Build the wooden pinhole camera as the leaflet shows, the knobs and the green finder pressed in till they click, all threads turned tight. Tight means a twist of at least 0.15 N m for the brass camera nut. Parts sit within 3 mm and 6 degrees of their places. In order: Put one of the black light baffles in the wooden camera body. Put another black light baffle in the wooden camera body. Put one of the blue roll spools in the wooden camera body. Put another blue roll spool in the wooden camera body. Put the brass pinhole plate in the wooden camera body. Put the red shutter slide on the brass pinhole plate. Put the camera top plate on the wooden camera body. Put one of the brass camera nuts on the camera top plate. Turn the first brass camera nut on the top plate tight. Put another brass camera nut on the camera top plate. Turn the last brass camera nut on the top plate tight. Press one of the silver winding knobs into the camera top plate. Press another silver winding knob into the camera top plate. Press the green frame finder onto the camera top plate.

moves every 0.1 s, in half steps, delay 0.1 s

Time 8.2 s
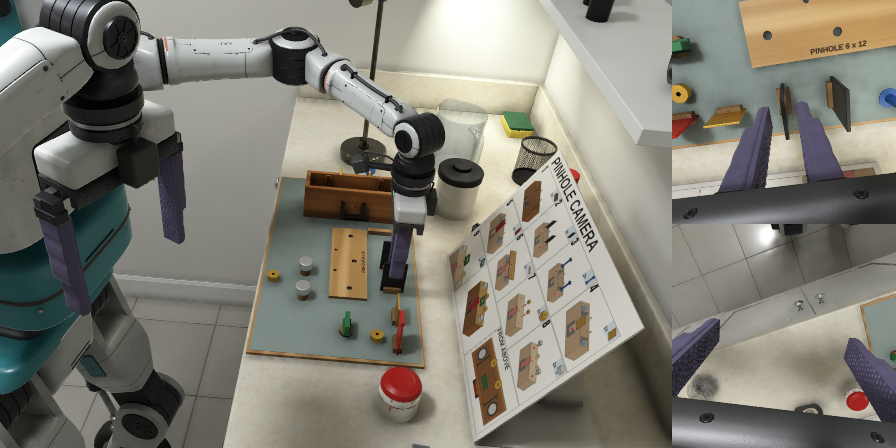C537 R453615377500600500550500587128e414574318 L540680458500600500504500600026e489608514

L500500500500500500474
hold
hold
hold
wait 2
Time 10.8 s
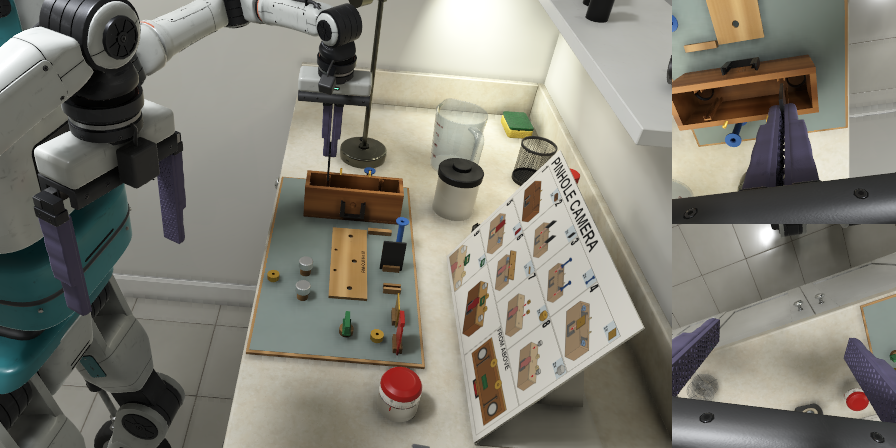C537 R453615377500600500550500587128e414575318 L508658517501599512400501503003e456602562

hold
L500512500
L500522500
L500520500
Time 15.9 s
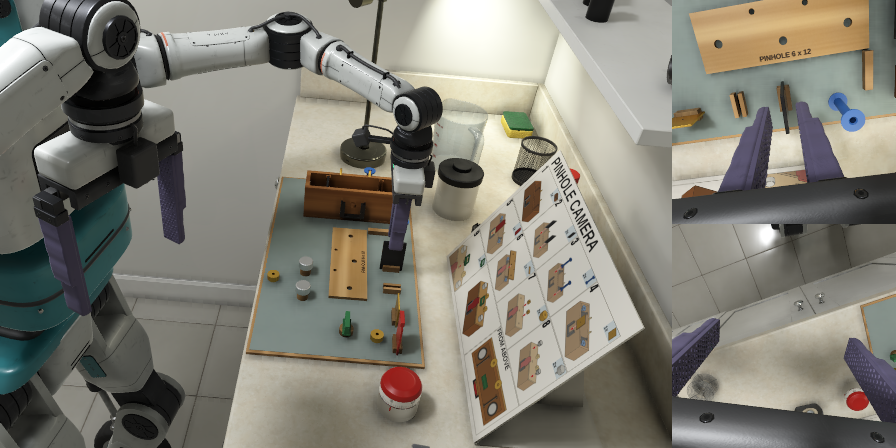C537 R453615377500600500550500587128e414575318 L540677473500600500504500600026e486606525

L500506500
hold
hold
L500500500500500500474
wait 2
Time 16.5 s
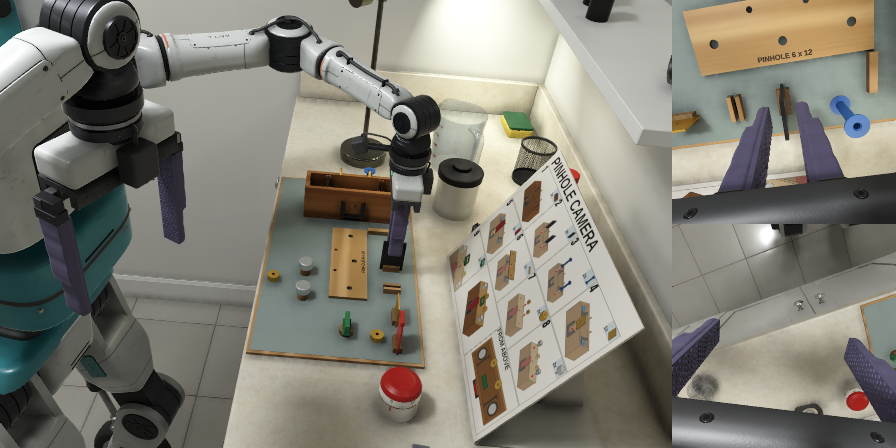C537 R453615377500600500550500587128e414575318 L540680473500600500504500600026e486607525

hold
hold
hold
L500488500
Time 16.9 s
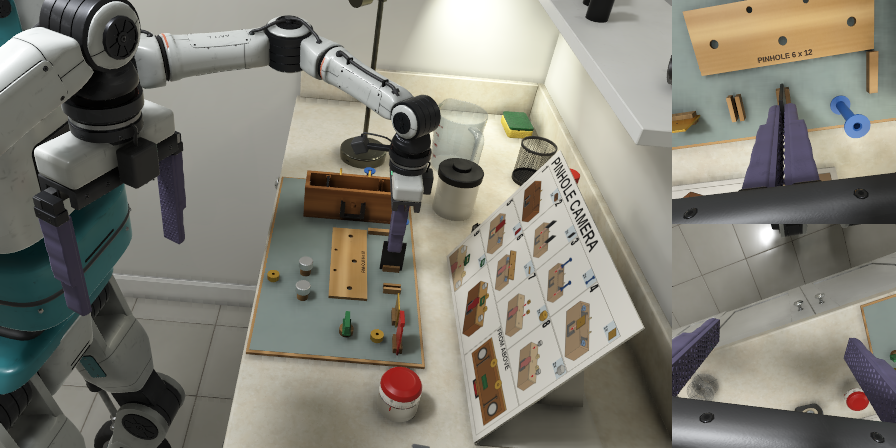C537 R453615377500600500550500587128e414575318 L540680473500600500504500600003e486607525

L500466500
L500444511500488500500e492470510
L498434527501464498500
L497438542500446496500
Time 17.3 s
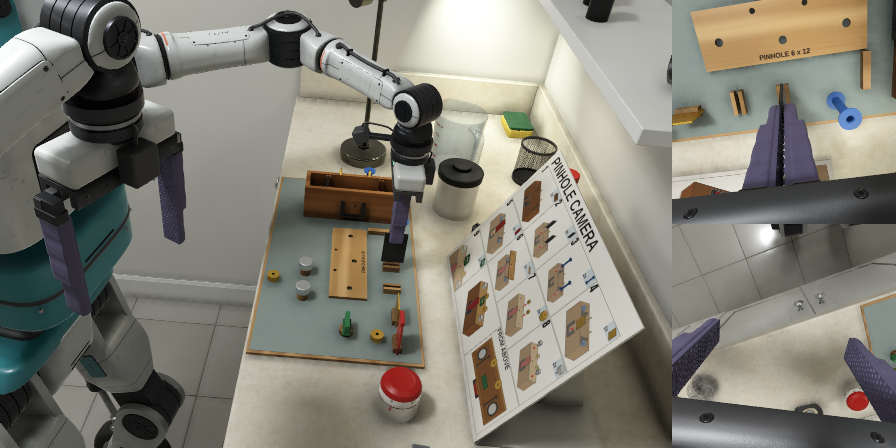C537 R453615377500600500550500587128e414575318 L540671475501600500497500600003e485602527

L496450550500436496500
L496462554501434496500
L496472554503434497500
L495478556503434497500e480484529
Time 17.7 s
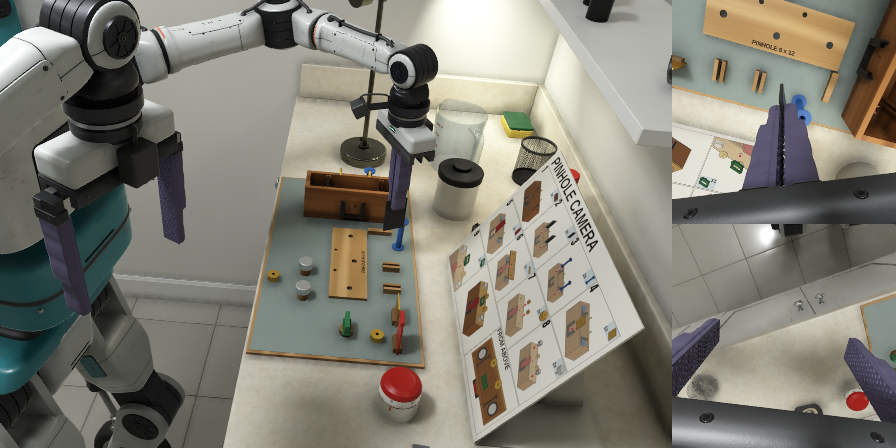C537 R453615377500600500550500587128e414575318 L539662484504600501457500590003e481599534

L495484558503434497500
L494490560503434497500
L493494562505434498500
L492498564505436498500
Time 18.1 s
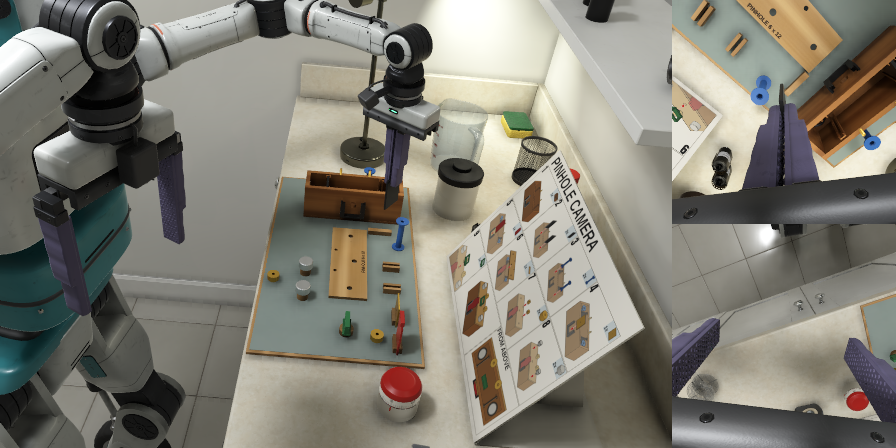C537 R453615377500600500550500587128e414575318 L538658497505600506419500558003e477597540

L493498568505436498500
L492500564504444500500e483496521
L494500554504458500500
L497500535503474499500
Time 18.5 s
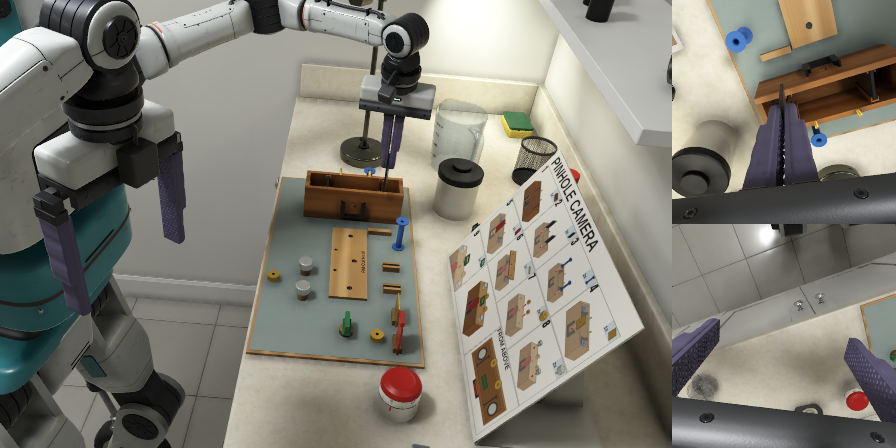C537 R453615377500600500550500587128e414575318 L536658511502599511401500515003e473597545

L498500516
hold
hold
hold
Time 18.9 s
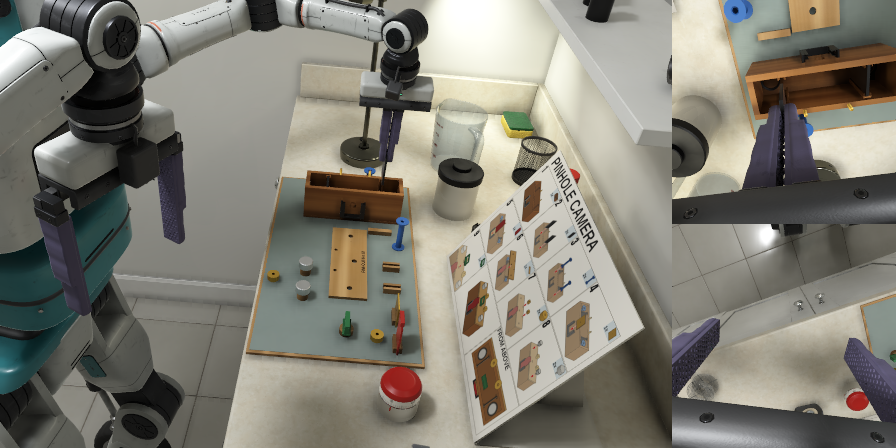C537 R453615377500600500550500587128e414574318 L536658516501599512400500504003e472597547

L501510498
L499520497
L499520497
L501514498
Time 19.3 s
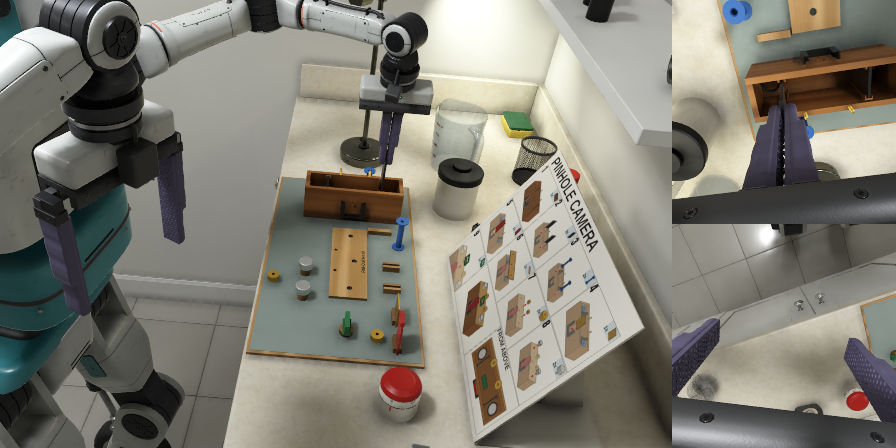C537 R453615377500600500550500587128e414574318 L536660515501599512400500504003e472598547

L501508496
L500504496
L500504500493500502500
L500506504487500501500
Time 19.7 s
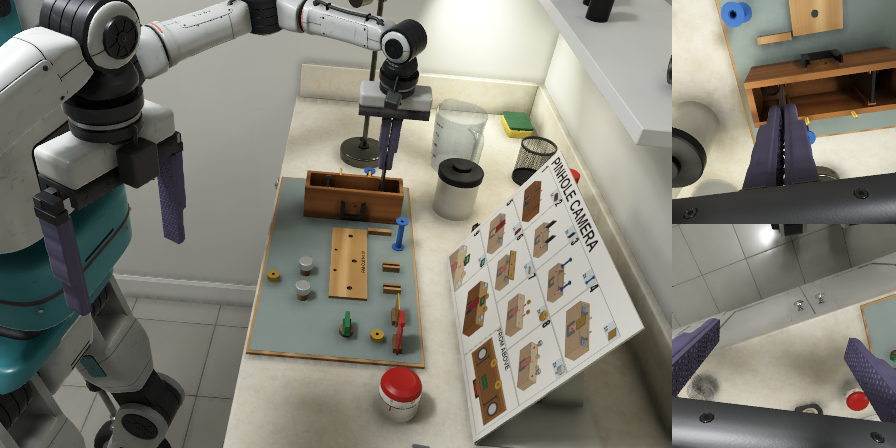C537 R453615377500600500550500587128e414574318 L536662515501599512400500504003e472599547

L502510507482500502500
L502512507485500500500
L500506504491500501500
L499502502
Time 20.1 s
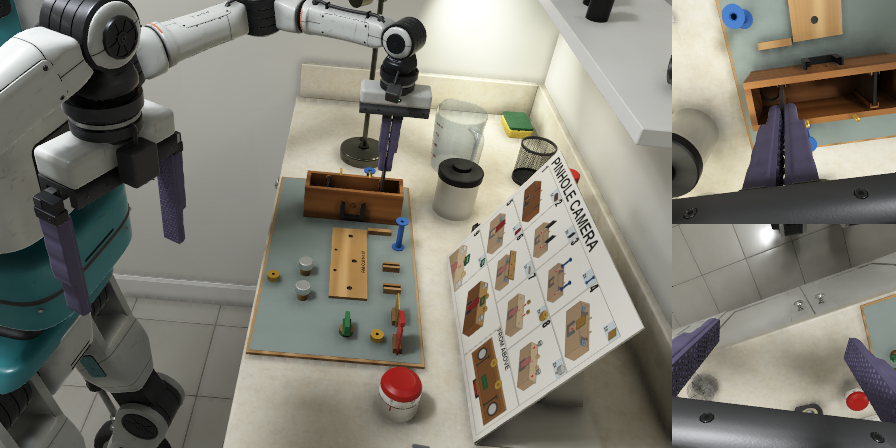C537 R453615377500600500550500587128e414574318 L536664516500600501400500504003e470601550

hold
hold
L500512500
L500526500
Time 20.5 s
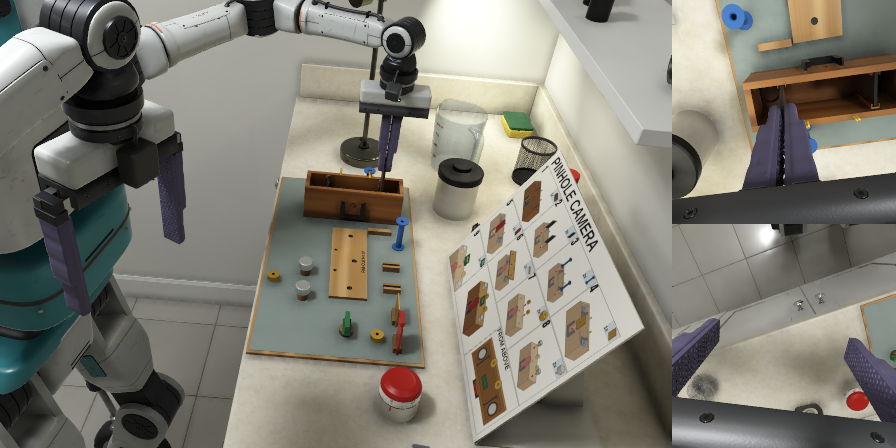C537 R453615377500600500550500587128e414574318 L536664516500600500400500504003e470601551

L499538502
L499544502
L500544500
L500538500
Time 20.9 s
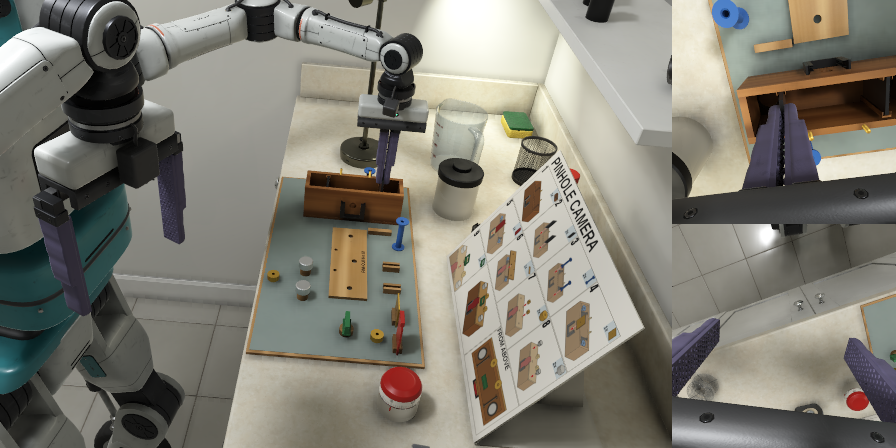C537 R453615377500600500550500587128e414574318 L536674516499600500400499504003e470605551

L500528500
L500518500500500500510
L500508500
hold
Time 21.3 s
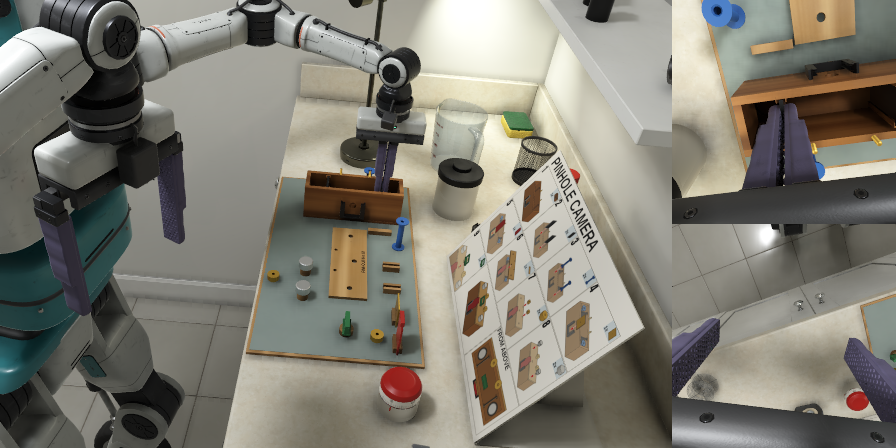C537 R453615377500600500550500587128e414574318 L536678516499600500400499504003e470606551

hold
L500500500
hold
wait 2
L500474500e498482499
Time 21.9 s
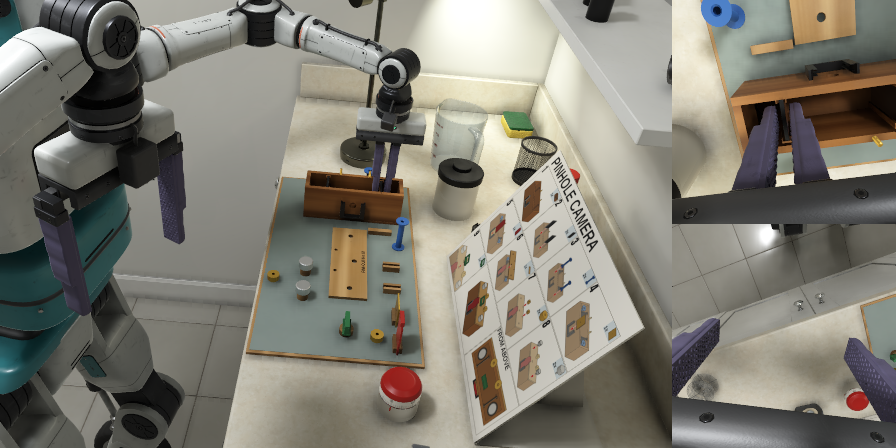C537 R453615377500600500550500587128e414574318 L536678516499600500400499504013e470606551

L503452493
L513454460500510500500
L525472426500522500532
L533490405500530500500
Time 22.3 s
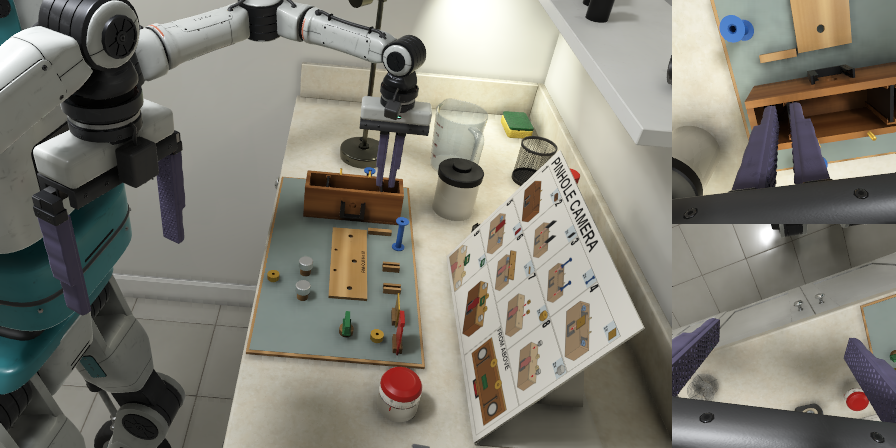C537 R453615377500600500550500587128e414575318 L538670511500600500400500509013e471603549

L533504405500530500500
L526506422500524500500
L519506445500516500500
L511502472
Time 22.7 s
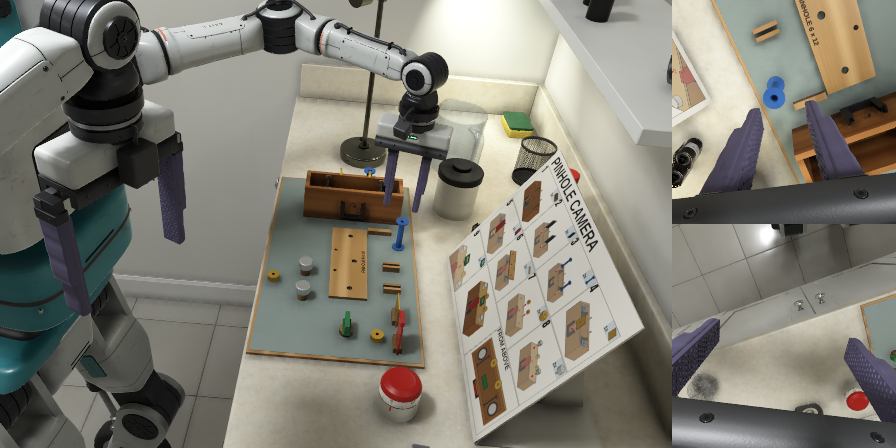C537 R453615377500600500550500587128e414575318 L545671491499600500405499530045e482602532

L504502491499502497500
L500500500
hold
hold
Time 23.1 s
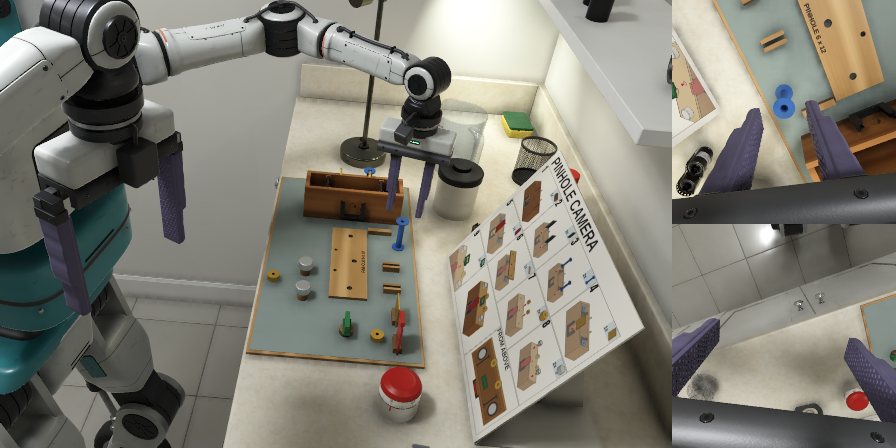C537 R453615377500600500550500587128e414575318 L545671490500600500405500531045e483603532

hold
L500516500
L500530500
L499532502e503504499
L500524500e500500500
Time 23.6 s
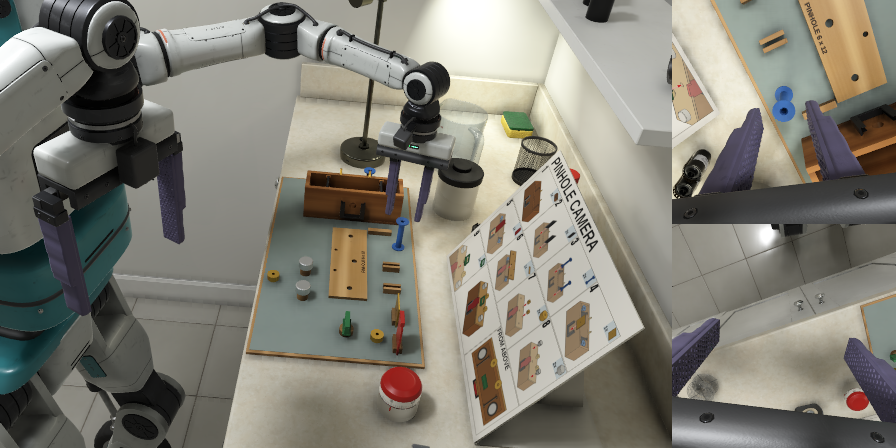C537 R453615377500600500550500587128e414575318 L545674490500600500405500531045e483604532

L500514500e503506499
Le500502500
hold
hold
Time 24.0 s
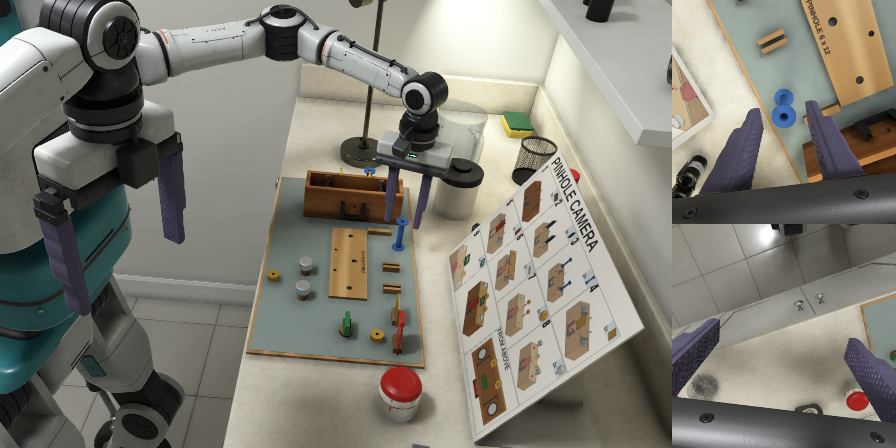C537 R453615377500600500550500587128e414575318 L545677490500600500405500531045e483604532

L501498498
hold
hold
L501500498
hold
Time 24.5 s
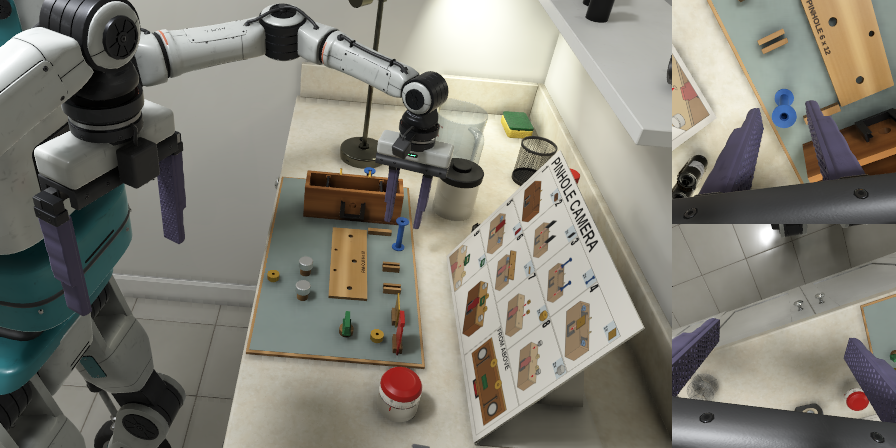C537 R453615377500600500550500587128e414575318 L545677490500600500405500531045e483604532

hold
hold
L499500502
L500500504500498500477
hold
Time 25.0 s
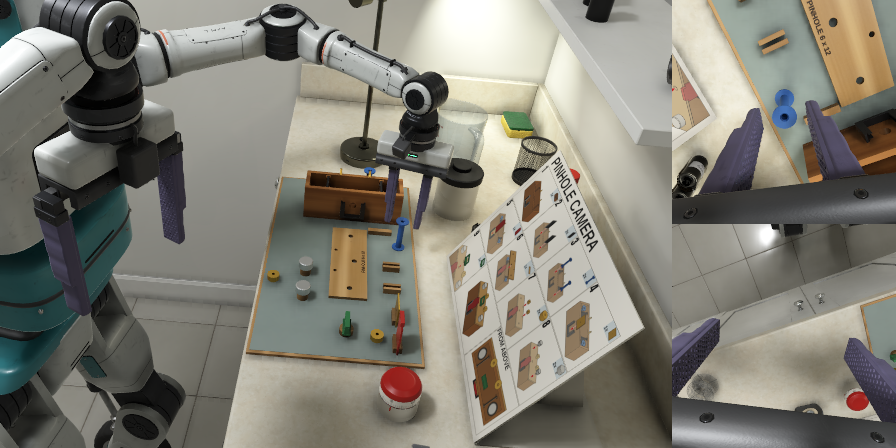C537 R453615377500600500550500587128e414575318 L545677490500600500405500530045e483604532

hold
hold
hold
hold
L500496500500500500496
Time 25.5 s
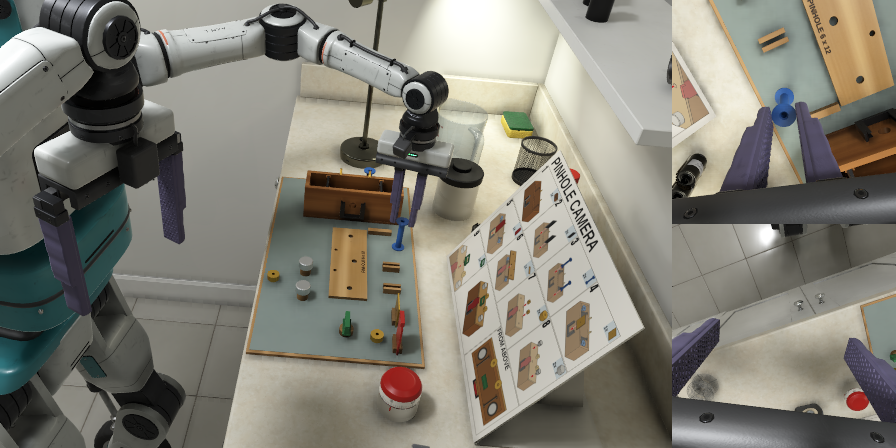C537 R453615377500600500550500587128e414575318 L545677491500600500405500530024e483604532

L500480500
L499458502
L497440518
L494432538
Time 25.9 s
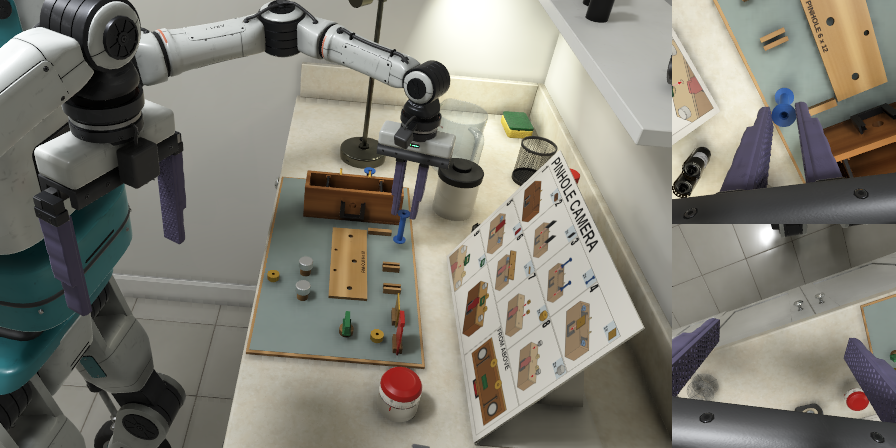C537 R453615377500600500550500587128e414575318 L545671491500600500405500530024e482602532

L491434557
L488444568
L487456577
L489468577
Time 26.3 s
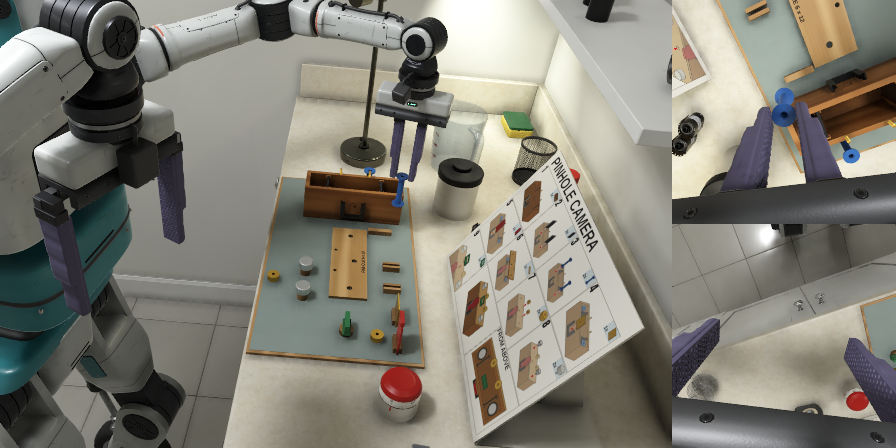C537 R453615377500600500550500587128e414575318 L543658504500600499405501530024e478598539

L492482564
L493494545e486494518
L498498523502502501500
hold
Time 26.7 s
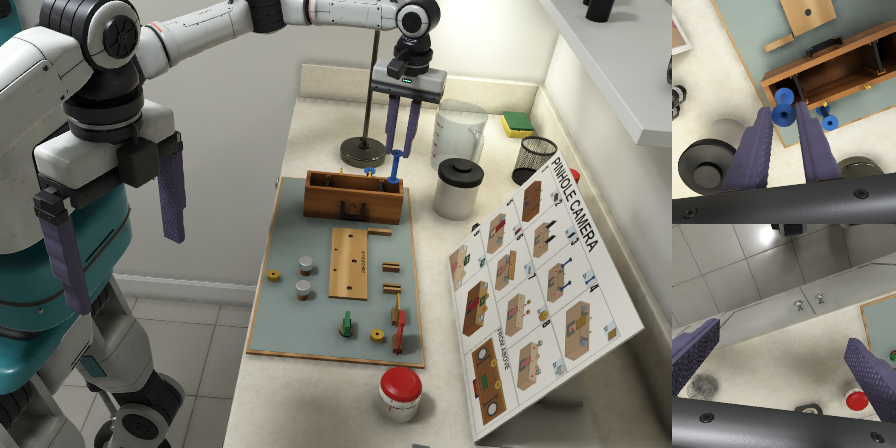C537 R453615377500600500550500587128e414575318 L541654516500600500405500530024e473597546

hold
L500502500
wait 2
L499500502
hold
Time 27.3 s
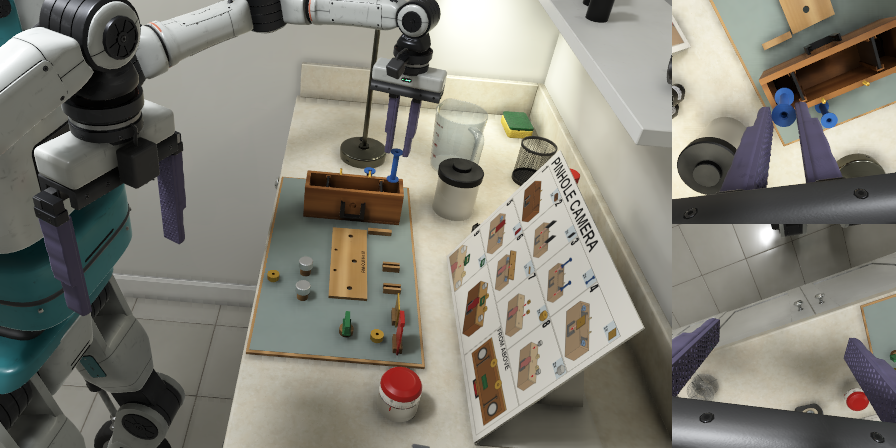C537 R453615377500600500550500587128e414575318 L541654517500600500405500531024e473597546

hold
L500500500
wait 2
L500522500
L502546501
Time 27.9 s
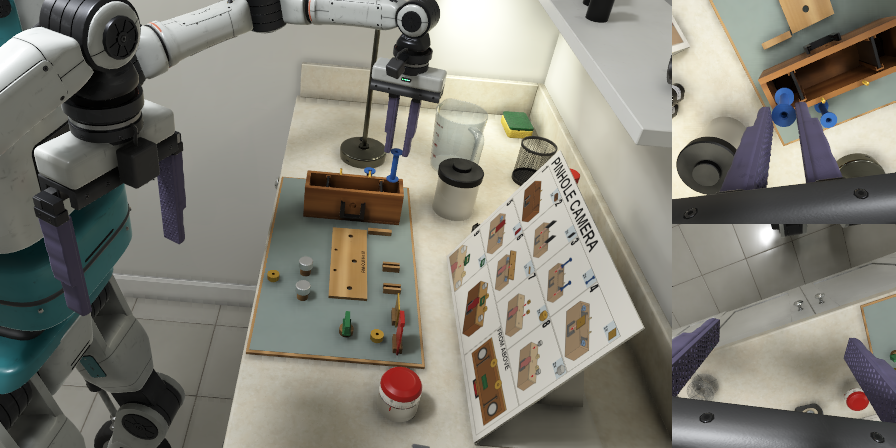C537 R453615377500600500550500587128e414575318 L541655517500600500405500531024e473597546

L502562501
L500566500
L500562500
L500552500
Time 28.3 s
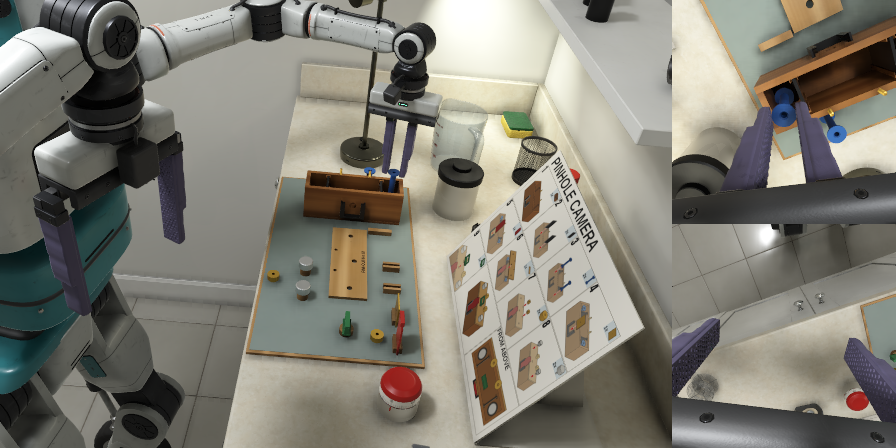C537 R453615377500600500550500587128e414575318 L541668517500600500405500531024e473602547

L500534500
L500516500500498500511
L500506500
L500502500500500500500
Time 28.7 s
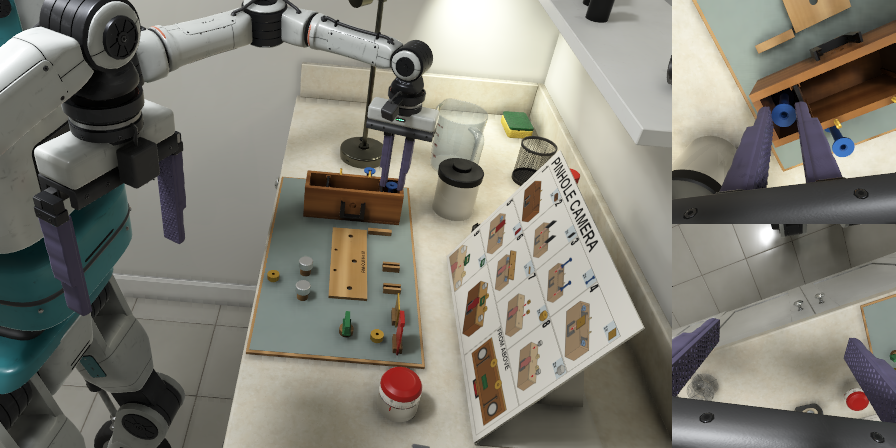C537 R453615377500600500550500587128e414575318 L541675517500600500405500530024e473605547

hold
L500500500
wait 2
L500478500
L499458504e492480503
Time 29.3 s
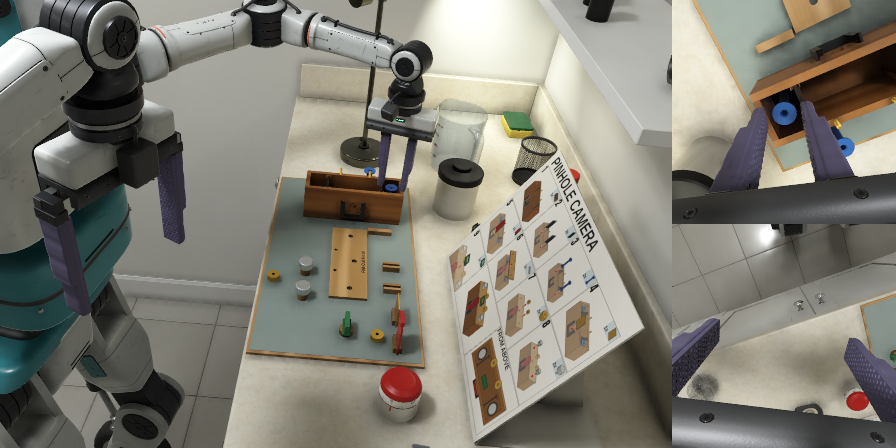C537 R453615377500600500550500587128e414575318 L541675517500600500405500530035e473605547

L484454524e480476518
L470464550500500500510e464492537
L459488568e453506548
L458512569e451514548
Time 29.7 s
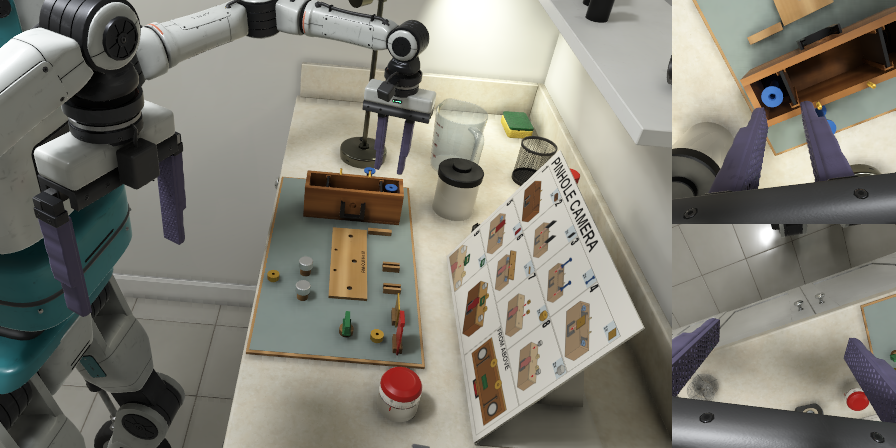C537 R453615377500600500550500587128e414575318 L538666522500600500405500530035e469602551

L467526552e463516535
L479528531e477508519
L492518514e491502507
Le500500500
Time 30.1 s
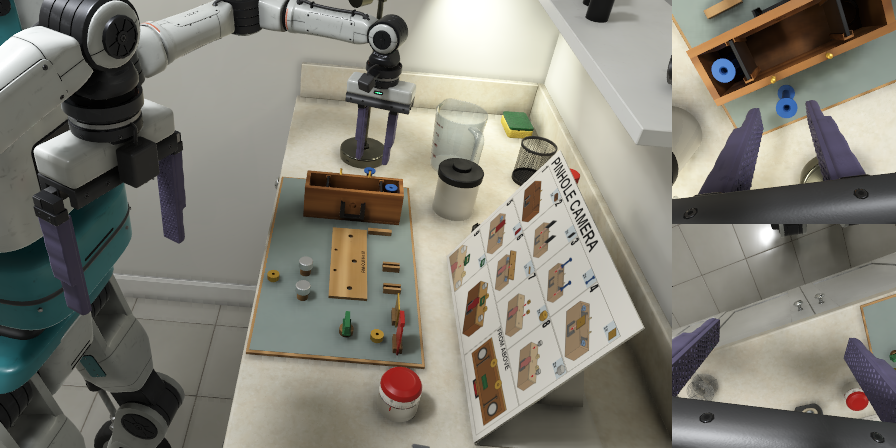C537 R453616377500600500550500587128e414575318 L531671534500600500405500530045e460604560

hold
L500500500
L500502500
L500516500
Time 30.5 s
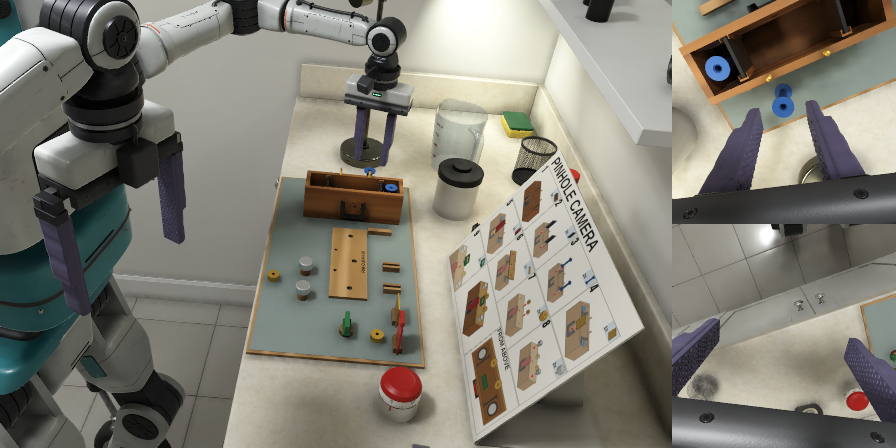C537 R453615377500600500550500587128e414575318 L531671534500600500405500530045e460604560

L500528500
L500532500
L500526500
L500514500
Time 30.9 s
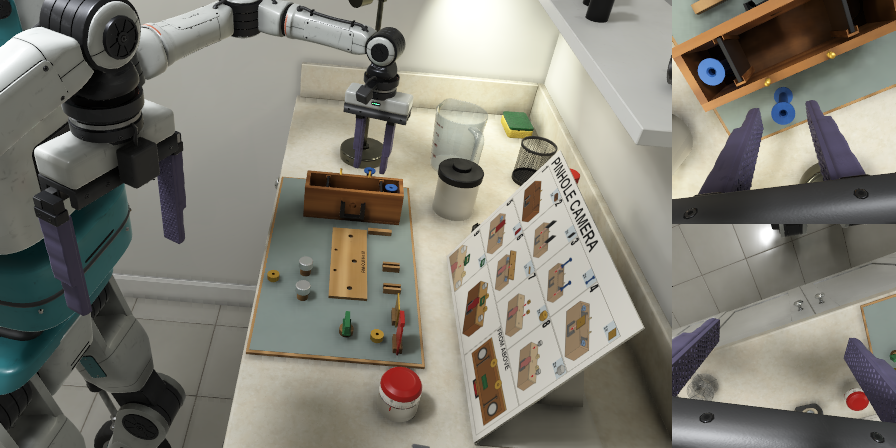C537 R453615377500600500550500587128e414575318 L531677534500600500405500530045e460606560

hold
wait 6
L500498500500500500476
hold
L501500498
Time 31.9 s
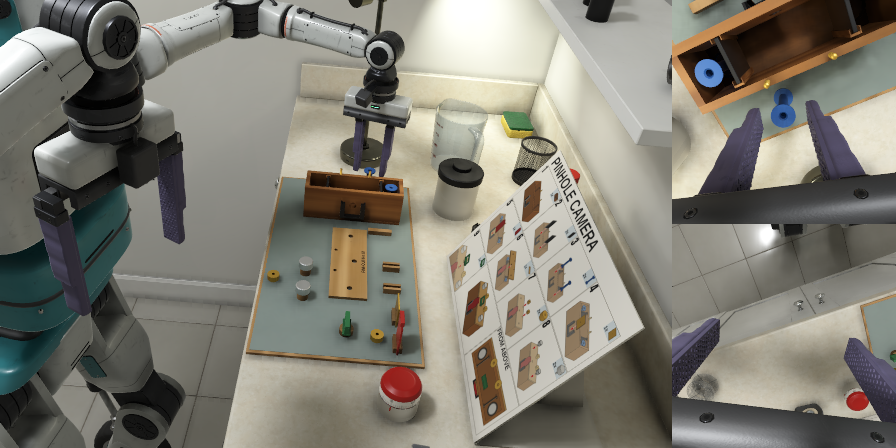C537 R453615377500600500550500587128e414575318 L531677534500600500405500530045e460606560

hold
hold
hold
L500488500
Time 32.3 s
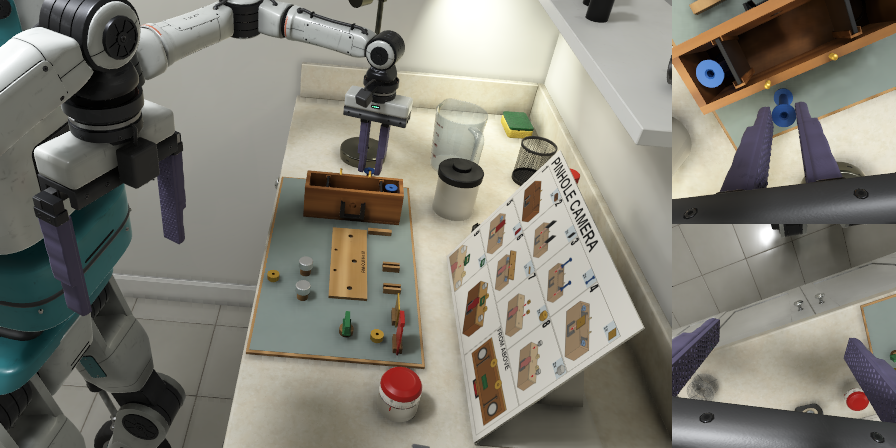C537 R453615377500600500550500587128e414575318 L531677534500600500405500530024e460606559

L500466500
L494440498500510500500
L482420491500530500500
L469418481500548500500
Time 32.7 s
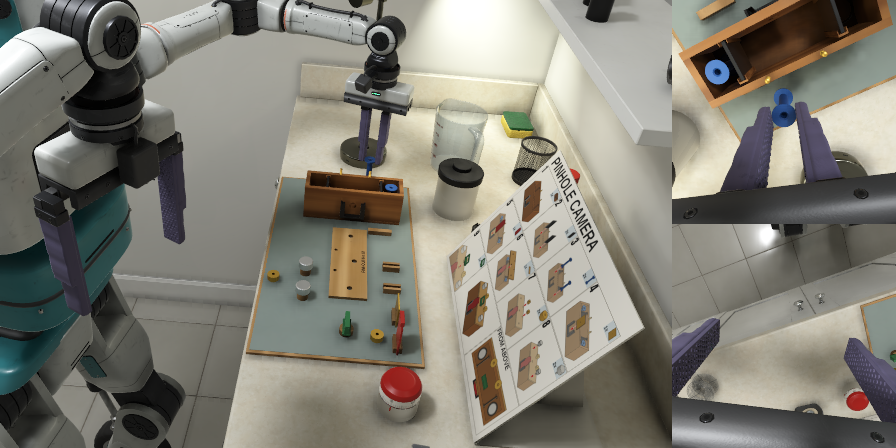C537 R453615377500600500550500587128e414575318 L530668533500600500407500536024e460605560

L457430477500560500500
L449448471499566502500
L444466467499568502500
L437484464501568503500
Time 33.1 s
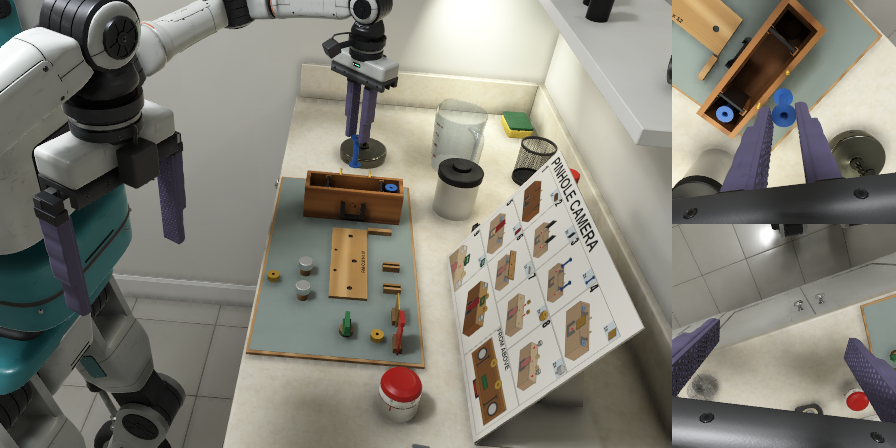C537 R453615377500600500550500587128e414575318 L519653527501600500437501578024e455603563

L431498462501566503500e472500517
L437506463499556502500
L448508469499542502500
L465508480499524502500
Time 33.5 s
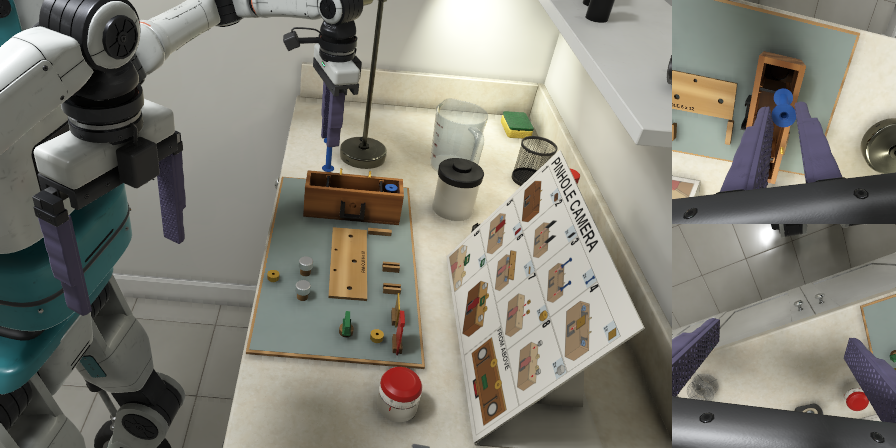C537 R453615377500600500550500587128e414575318 L505654519500600501475499597024e449604566

L484504492
L496502499497502501500
hold
L502500501
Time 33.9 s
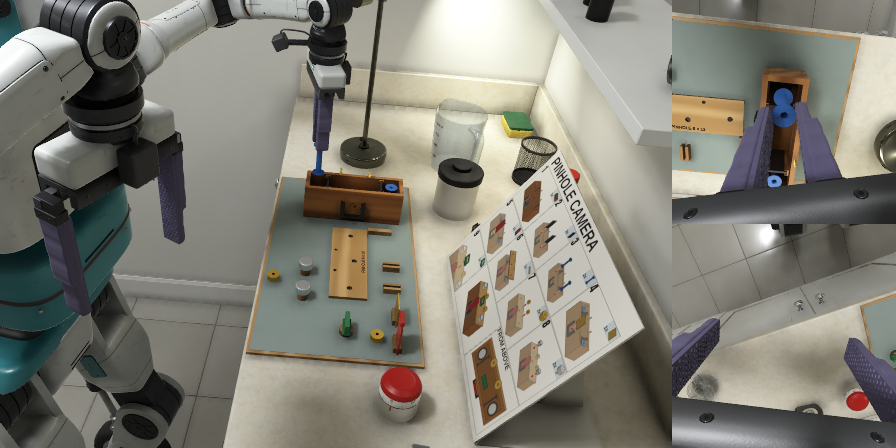C537 R453615377500600500550500587128e414575318 L503654518500600500479500598024e448604567

hold
L500512500
L500532500
L501552503
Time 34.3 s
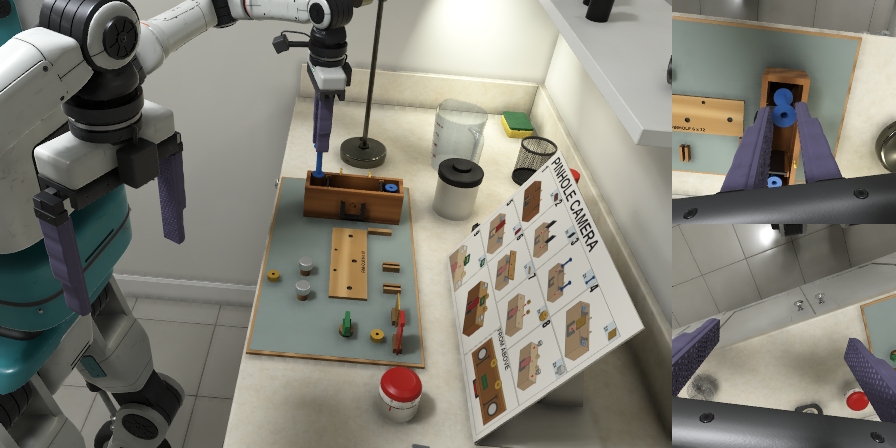C537 R453615377500600500550500587128e414575318 L503657518500600500479500598024e448605567

L501564503
L500566500
L500558500501500498500
L500544500
